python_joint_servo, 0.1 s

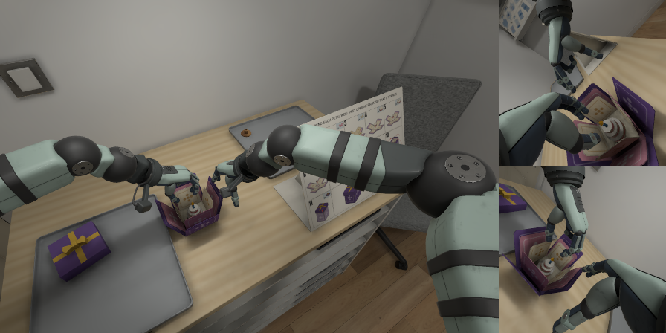R joints 103 8 80 86 47 4 -49, 511 120 123, -9 12 -99, 73 68 2, 81, tips 13 -11 103, 20 89 104, 5 89 105, -8 34 55. L joints 112 66 68 112 45 -5 -86, 494 229 108, 4 -2 -100, -70 71 -4, 34, tips 12 -17 104, 20 -65 105, 6 -63 105, -8 -34 55. Torso joints 738. Base. Camera 135 12 613, 69 8 -72, 12 -99 0
right.servo_j([1.803, 0.131, 1.393, 1.500, 0.829, 0.063, -0.853])
right.gripper.move(0.081)
right.move_thumb(0.013, -0.011, 0.103)
right.move_index(0.020, 0.089, 0.104)
right.move_middle(0.005, 0.089, 0.105)
right.move_ring(-0.008, 0.034, 0.055)
left.servo_j([1.954, 1.148, 1.179, 1.962, 0.783, -0.087, -1.497])
left.gripper.move(0.034)
left.move_thumb(0.012, -0.017, 0.104)
left.move_index(0.020, -0.065, 0.105)
left.move_middle(0.006, -0.063, 0.105)
left.move_ring(-0.008, -0.034, 0.055)
torso.move(0.738)
base.move(0.000, 0.000, 0.000)

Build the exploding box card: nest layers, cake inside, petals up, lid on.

right.servo_j([1.804, 0.129, 1.393, 1.499, 0.830, 0.063, -0.852])
right.move_thumb(0.013, -0.011, 0.104)
right.move_middle(0.005, 0.090, 0.105)
left.servo_j([2.039, 1.263, 1.167, 1.980, 0.879, -0.190, -1.601])
left.gripper.move(0.040)
left.move_thumb(0.012, -0.013, 0.104)
left.move_index(0.020, -0.066, 0.106)
left.move_middle(0.006, -0.065, 0.105)
